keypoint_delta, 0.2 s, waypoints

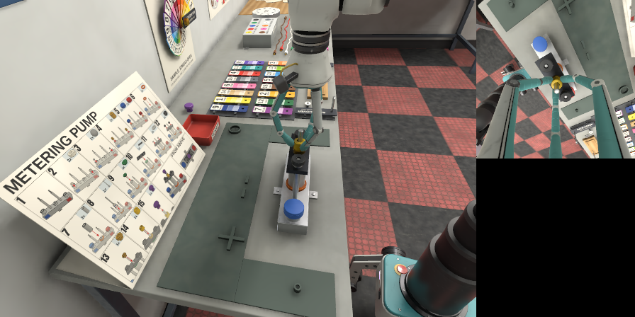R 106 383 474, 0 100 0, -30 0 95, 19, tips 0 -13 199, 15 9 199, -15 9 199. Base. Camera 550, -5 66 75, 100 7 0

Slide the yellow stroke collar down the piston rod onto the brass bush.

R500499500502500496499500505t500499500i501501500m499500500 B500500500
